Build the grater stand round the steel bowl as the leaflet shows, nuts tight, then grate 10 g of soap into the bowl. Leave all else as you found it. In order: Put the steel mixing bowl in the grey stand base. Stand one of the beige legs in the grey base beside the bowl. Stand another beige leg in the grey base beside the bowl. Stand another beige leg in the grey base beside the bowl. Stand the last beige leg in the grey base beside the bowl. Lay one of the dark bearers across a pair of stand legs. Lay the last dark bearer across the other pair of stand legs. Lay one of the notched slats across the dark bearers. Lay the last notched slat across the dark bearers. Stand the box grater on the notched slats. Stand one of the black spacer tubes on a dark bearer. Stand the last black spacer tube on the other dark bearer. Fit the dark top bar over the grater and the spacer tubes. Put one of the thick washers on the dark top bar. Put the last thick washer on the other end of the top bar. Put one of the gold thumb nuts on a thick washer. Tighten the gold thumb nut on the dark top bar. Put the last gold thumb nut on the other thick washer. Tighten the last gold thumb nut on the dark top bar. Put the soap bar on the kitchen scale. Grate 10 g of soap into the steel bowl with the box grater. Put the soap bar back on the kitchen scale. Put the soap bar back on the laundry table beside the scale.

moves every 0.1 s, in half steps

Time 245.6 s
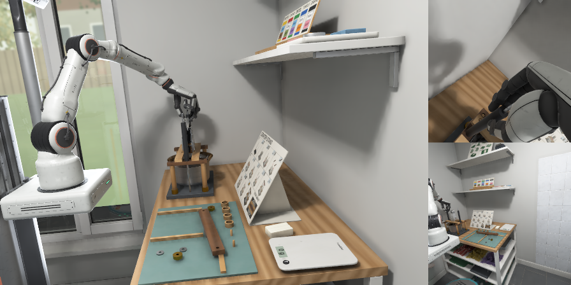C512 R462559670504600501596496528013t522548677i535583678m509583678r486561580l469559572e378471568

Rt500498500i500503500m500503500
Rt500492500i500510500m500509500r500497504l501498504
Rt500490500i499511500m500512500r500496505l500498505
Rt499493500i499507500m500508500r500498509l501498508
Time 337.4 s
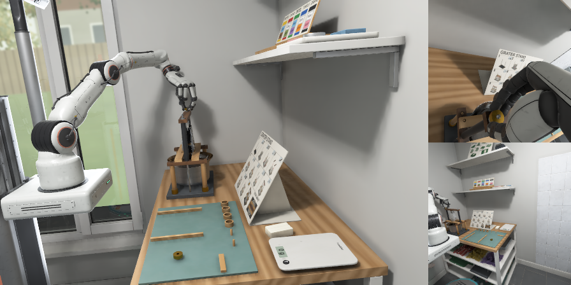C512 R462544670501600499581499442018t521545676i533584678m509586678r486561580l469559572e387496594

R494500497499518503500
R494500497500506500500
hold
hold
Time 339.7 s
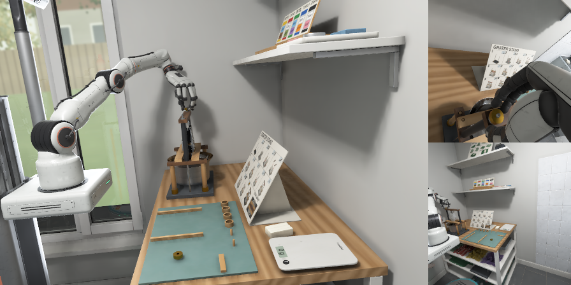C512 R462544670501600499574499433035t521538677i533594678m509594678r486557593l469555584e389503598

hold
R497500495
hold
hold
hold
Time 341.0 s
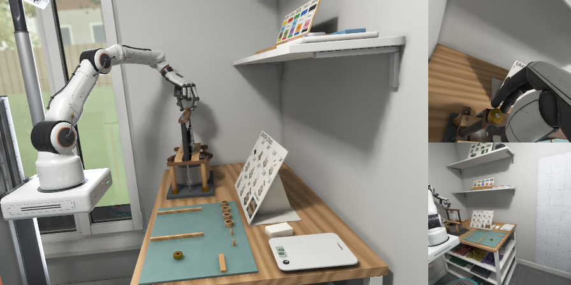C512 R462545670500600499595499470035t521538677i533594678m509594678r486557593l469555584e382482582

R498496497502458499500
R498496497503460501500
R498498497503460501500
R500498496502458499500
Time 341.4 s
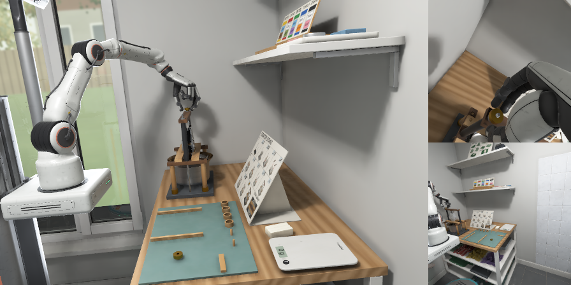C512 R462545670500600499600500501035t521538677i533594678m509594678r486557593l469555584e380474573

R498496497502460499500
R498496497502460499500
R500496496502460499500
R501498497503458501500
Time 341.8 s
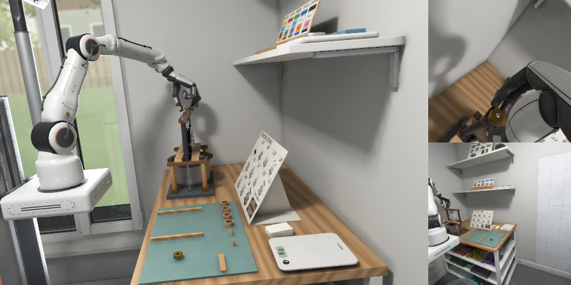C512 R462545669500600498595500531035t521538677i533594678m509594678r486557593l469555584e378470566

R501498497503458501500
R500496496503460501500
R500496496502460499500
R501496497502460499500
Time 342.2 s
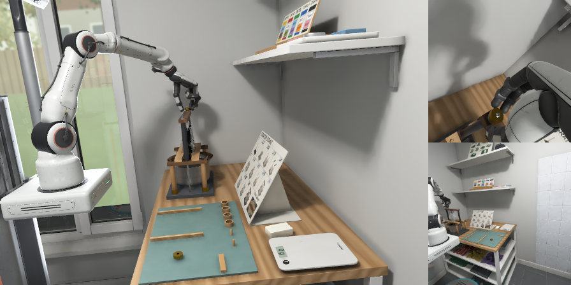C512 R462545669500600498581501559035t521538677i533594678m509594678r486557593l469555585e379468562

R501498497503460501500
R498498497503460501500
R500498496501458502500
R501498497501458502500
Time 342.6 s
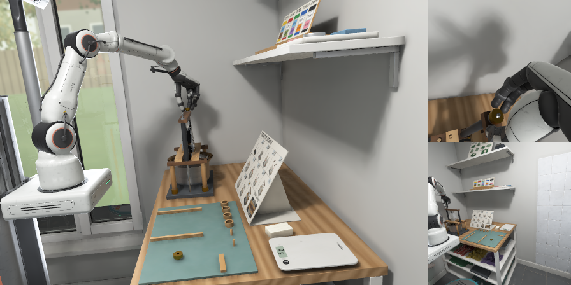C512 R462545669501600498559501581035t521538677i533594678m509594678r486557593l469555584e381468560

R501500497501460502500
R499498498503460501500
R498498497503460501500
R500498496501460502500
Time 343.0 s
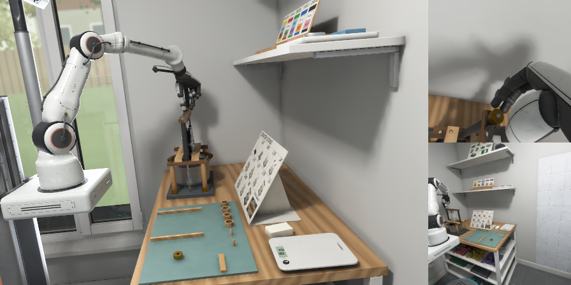C512 R462545669501600499532501595035t521538677i533594678m509594678r486557593l469555585e386470561

R499498498501460502500
R499498498501460502500
R499498498501460502500
R500498496501460502500
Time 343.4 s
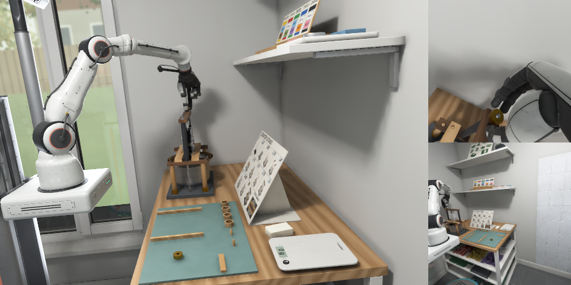C512 R462545669501600499502501600035t521538677i533594678m509594678r486557593l469555585e392474564

R500498496498458501500
R499498498498460501500
R499500498499460503500
R498500497501464502500
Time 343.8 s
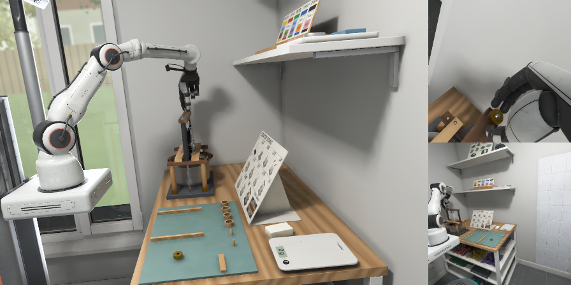C512 R462545669501600499471501596035t521538677i533594678m509594678r486557593l469555585e400482569

R498500497501476502500
hold
hold
Rt500504500i500496500m500498500
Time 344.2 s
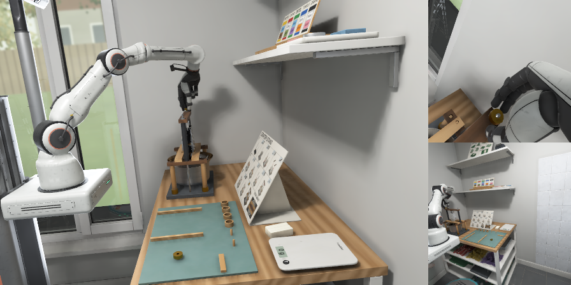C512 R462545669501600500461500592035t521538677i533594678m509594678r486557593l469555585e403485571

R498498497t500506500i500494500m500495500
Rt500506500i500493500
Rt500505500i500493500m500495500
Rt500501500i500499499m500495500
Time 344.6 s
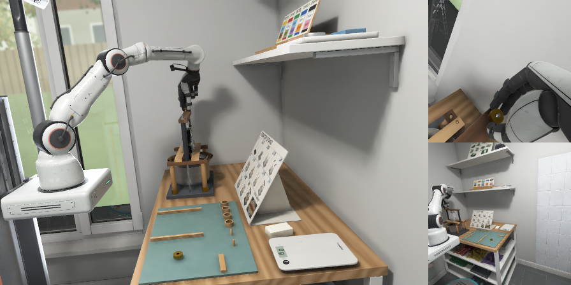C512 R462545669500600500461500592023t521544677i534588679m509589678r486557593l469555585e403485571

Rm500495500
Rt501508498i499493498m500498499
Rt502521494i499486497m500493496r500500497l501501497
Rt503530490i498482495m499488494r500500496l501501496
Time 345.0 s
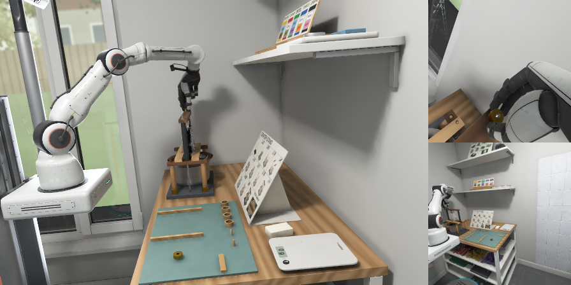C512 R462545669500600500461500592020t521545677i534587679m509587678r486557593l470555584e403485571

Rt503527491i497484495m499489495r500500496
Rr500500496l501501496
Rr500500496
Rr500501496l501501497
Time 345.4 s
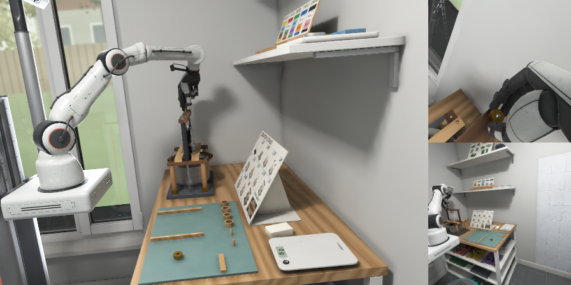C512 R462545669500600500461500592019t520546677i534586679m508586677r486557587l470557578e403485571

Rr500501496l500501497
Rt504527491i497484495r500501496l500501497
Rt505531489i497482494m500487495r499501496l500501497
Rt505534487i496480493m500486494l500501497
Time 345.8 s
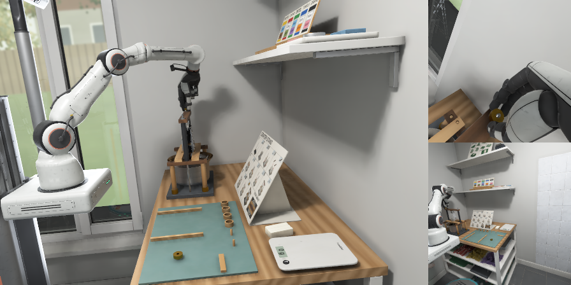C512 R462545669500600500461500592019t520546677i534586679m508586677r486558583l470558575e403485571

Rt505536486m500485493r499502498
Rr500502498
R499496498i496479492
hold
hold
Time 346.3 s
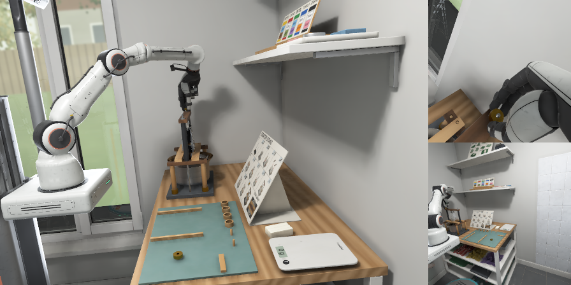C512 R462545669500600500461500592018t521546677i534586679m509586677r486560580l469559572e403486571

R498496497499508498500
R498496497499520498500
R498496497500530500500t506533488i497481493m499486494r499501499
R498496497500536500500t507534487i497481493
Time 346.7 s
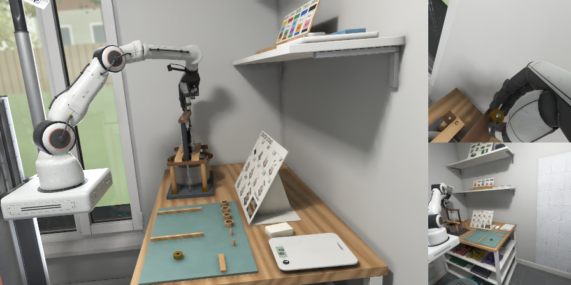C512 R462545669500600499473501596018t519546676i534586678m509586677r486560580l469559572e400482569

R498496497501540497500t508536486i496480493m499484493
R498496497501542497500
R498496497501542497500
R498496497501542497500
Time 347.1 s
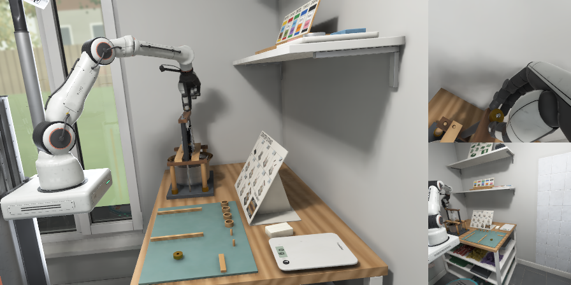C512 R462545669499600499500501600018t519546676i534586679m509586677r485561579l469559572e392474564

R498496497499540498500
R498496497499538498500
R500496496501524497500t511536486
hold
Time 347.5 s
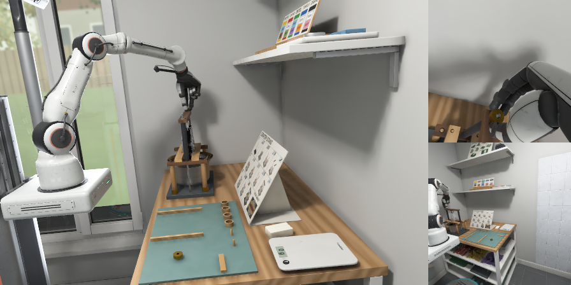C512 R462545669500600500528500596019t517546676i534585679m509587678r485561579l469559572e386470561

hold
R501496497499510498500
R501496497498520501500
R500496496500530500500
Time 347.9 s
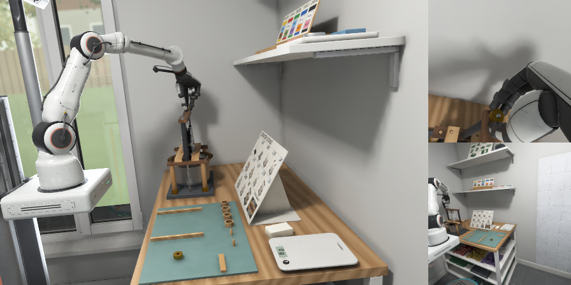C512 R462545669500600500535501594019t518546676i534586679m509587678r485561579l469559572e385470561

R500496496499538498500t512536486m498483492
R498496497499542498500
R500496496499542498500
R500496496499542498500t513536486
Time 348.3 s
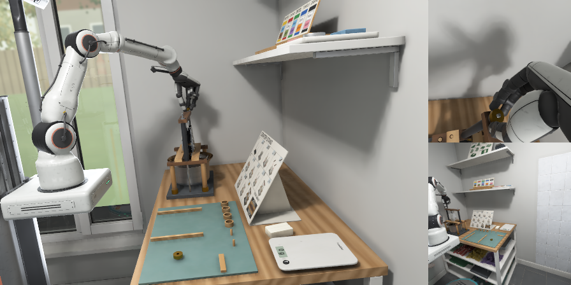C512 R462545669500600500560500580019t518546676i534585679m508587678r485561579l469559572e381468559

R500496496497542499500
R500496496497544499500
R499496498499542498500
R499496498499526498500t515536486i495479492
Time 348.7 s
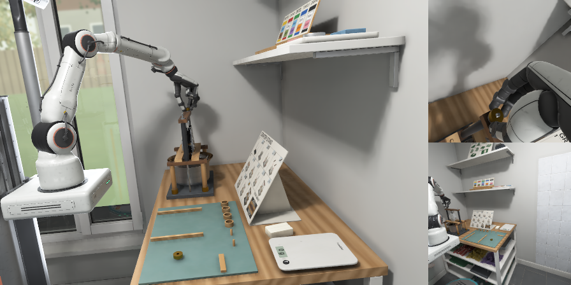C512 R462545669500600500582500558017t518547676i535585679m508585677r485561579l469559572e378468561

hold
hold
hold
R500496496500512500500
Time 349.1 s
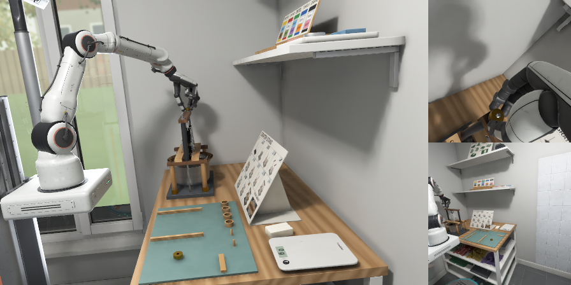C512 R462545670501600499584500555016t522547676i534585678m508585677r485561579l469559572e378468562

R500496496500526500500
R500496496500540500500
R500496496498548501500
R502496495498554501500t510535486
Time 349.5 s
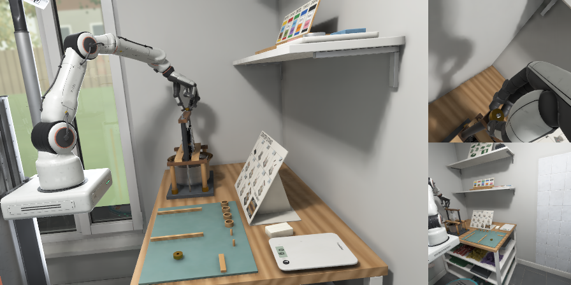C512 R462545670500600500595500532016t522548676i534585678m508586677r485561579l469559572e378470565

R500496496498556501500
R502496495497556499500
R501496493497552499500
R501496493497534499500
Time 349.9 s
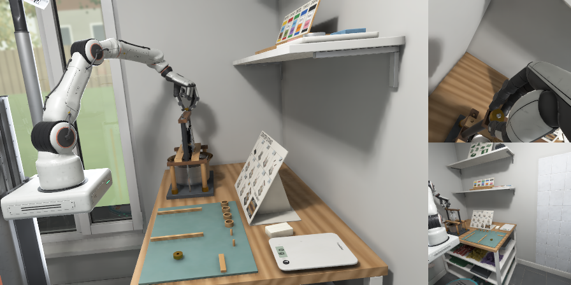C512 R462545670500600500600500498017t519547676i534584678m508587677r485561579l469559572e380475575

R499498494498514501500
R500496491
hold
Rt511527491i497486495m500487495
Rt504509498i499495499m500495499
Rt500499500i500501500m500501500l500500501
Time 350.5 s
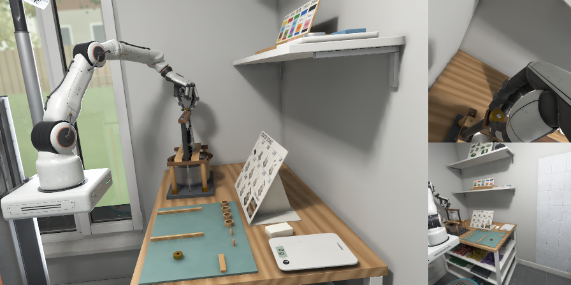C512 R462545670500600500599499489018t518547676i535584678m508588678r485561579l469559572e380476576

Rt500499500i499501500l500500501
Rt500499499i499502499m500502499l501500500
Rt500499499i499501499m500503499l501500500
Rt501496499i499506499m500506500r500499502l501499501
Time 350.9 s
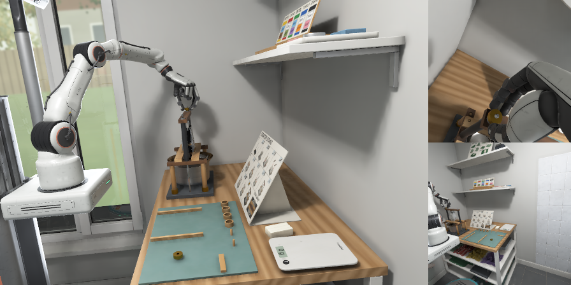C512 R462544669500600500599499488024t518543676i535588678m508590677r485561579l469559572e380476576

Rt502491500i499510500m500508501l500500504
Rt503493501i499509500m501505501r500497508l500499505
Rt502497501i500503500m501501501r500498506l502496506
Rl502497507
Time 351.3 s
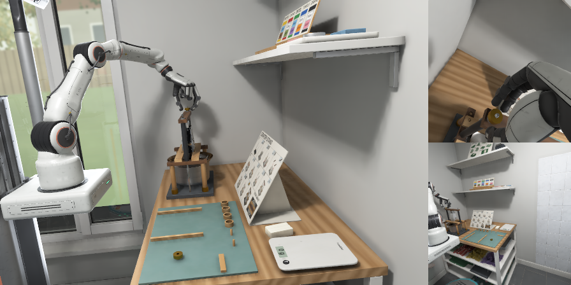C512 R462544669500600499599500487040t521536677i534597678m509597678r486558586l469557578e380477576

Rr500500503
Rr500500503
Rr500500503l500500502
R498496497r500500503
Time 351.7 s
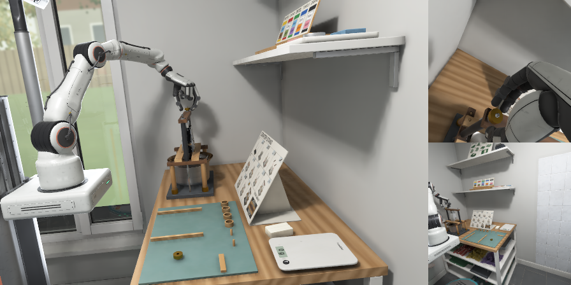C512 R462544669500600499599500488039t521536677i534596678m509596678r486558590l469555583e380477576

R499488498r500500503
R499478498l501500501
R499466498r500500502
R499456498
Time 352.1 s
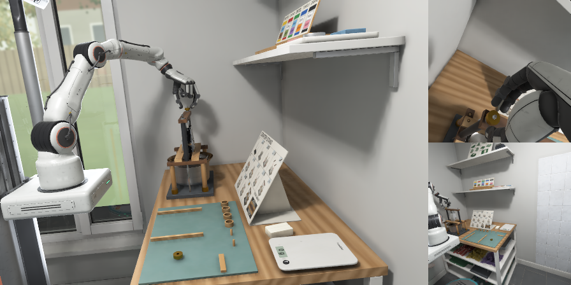C512 R462540670500600499599500487039t521536677i534596678m509596678r486558593l470555585e380477577

R499460498
R499474498
R499488498
hold
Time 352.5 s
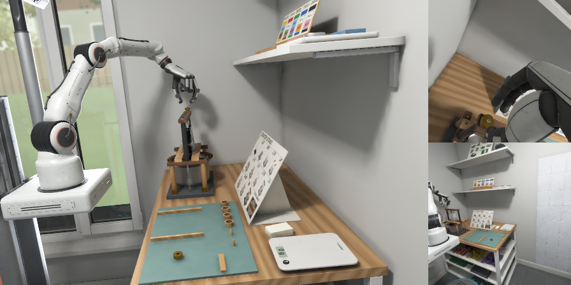C512 R462535670500600499599500487039t521536677i534596678m509596678r486557594l470555585e381477577

R498498497
hold
Rt500502500i500498500m500498500
R498498497500494500500t501505499m500497499r500500499l500500499
R498500497500488500500t500502500m500499500r500499500
R498502497502482499500i500499500
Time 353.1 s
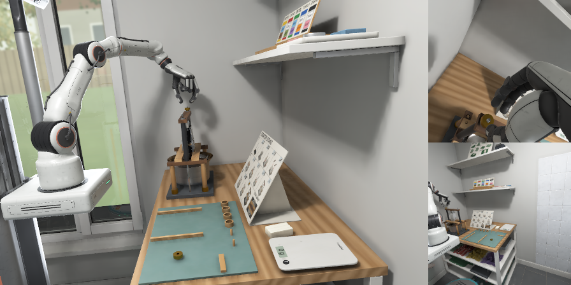C512 R462535670500600499600500492033t521540676i534595678m509594678r486557593l469555584e380476576

R498504497502474499500l501500500
R498504497500468500500
R498506497500466500500
R499506498502466499500
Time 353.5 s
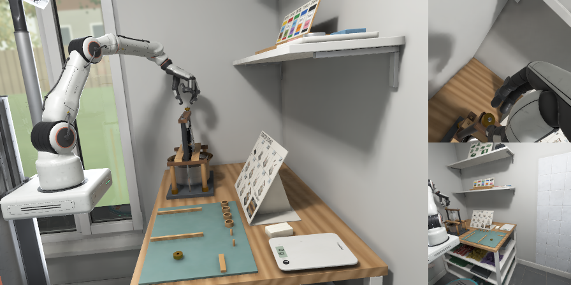C512 R462537670500600498599500514034t521539677i534594678m509594678r486557594l470555584e379472570

R500506496502464499500
R500504496503464501500
R500506496503464501500
R500508496502464499500
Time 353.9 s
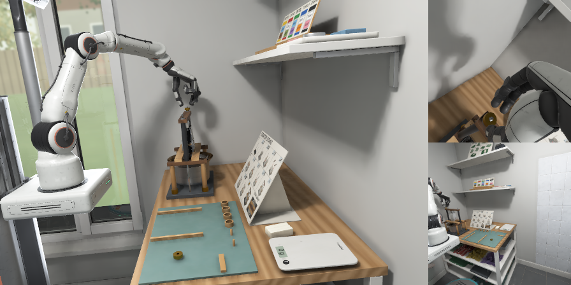C512 R462539669500600499591500541034t521539677i534594678m509594678r486557594l470555584e378469564

R498514497502464499500
R499520498503466501500
R499522498503470501500
R500518496502478499500
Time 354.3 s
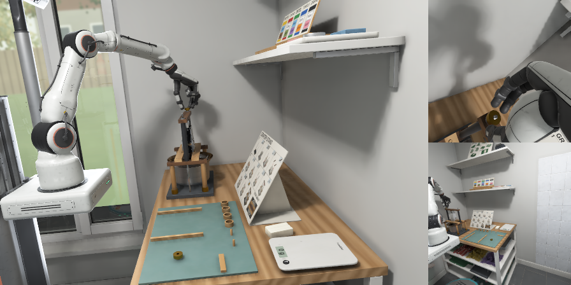C512 R462543669501600499578500563034t521539677i534594678m509594678r486557594l470555584e379468561

R498510497502488499500
R498504497501494502500
hold
hold
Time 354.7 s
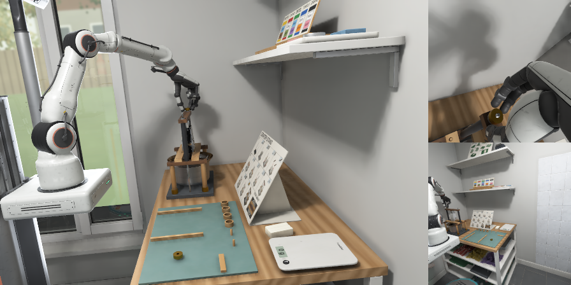C512 R462545669500600499574501567034t521539677i534594678m509594678r486557594l470555584e379468561

Rt500504500i500498500m500496500
Rt500506500i500495500m500494500
Rm500494500
Rt500505500i500495500m500494500
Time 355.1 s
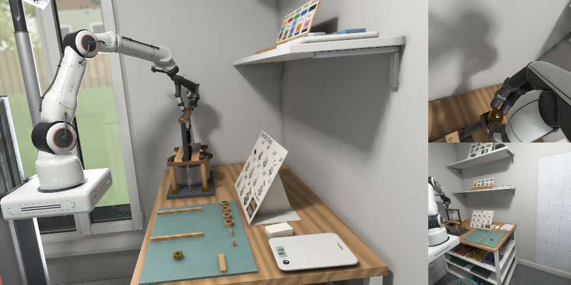C512 R462545669500600499574501567024t521544677i534590678m509589678r486557594l470555584e379468561

Rt500505500i500495500m500494500
Rt501506498i499497499m500496498r500501500
Rt502519494i498492497m500491495r500501497l500501497
Rt503531488i497486494m499486492r500500496l501500496
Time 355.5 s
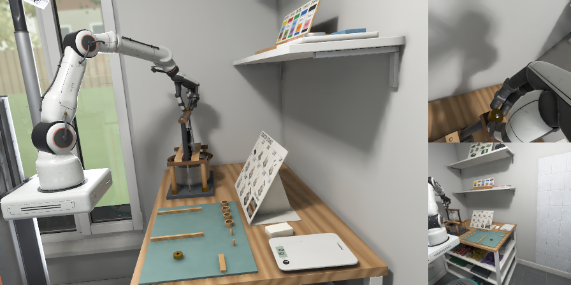C512 R462545669500600499574501567019t521546676i534588678m509586678r486557592l470556583e380468561

Rt504535486i497483494m499484492r500500496l501501496
R499496498m499483493r500500496l501501496
Rr500500496
Rr500501496l500501497
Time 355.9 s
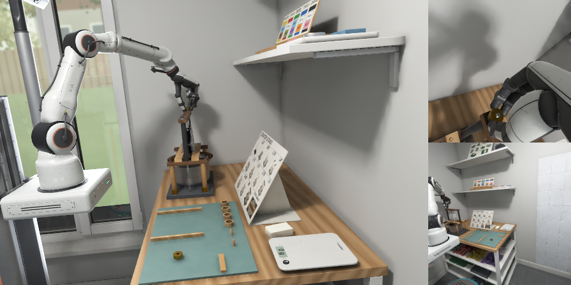C512 R462545669500600499574501567018t521547676i533588677m509585678r486557587l470557578e380468561

Ri498483494r500501496l500501497
hold
Rr500501496l500501497
R499496498500502500500
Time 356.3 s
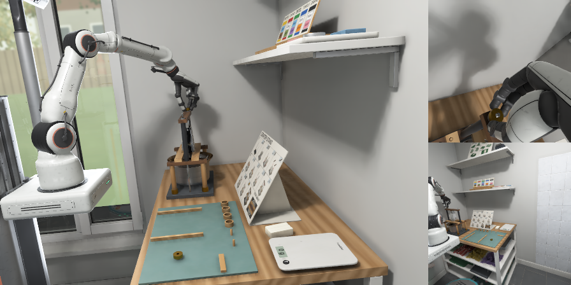C512 R462545669500600499574501567018t521547676i535587677m509585678r486558582l469558574e379468561

R498496497500512500500
R498496497500524500500r499502498l500501499
R496496497500536500500
R496496497500548500500
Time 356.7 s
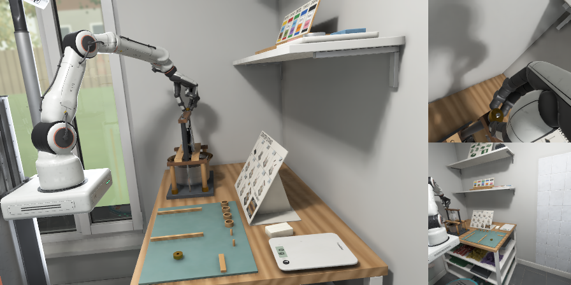C512 R462545669500600500584500554018t518548676i535587677m509586678r486560580l469559573e378468562

R498496497499552498500
R498496497499554498500t510533488m499481491r500501499
R500496496498554501500t513533487m499479490
R498496497498550501500
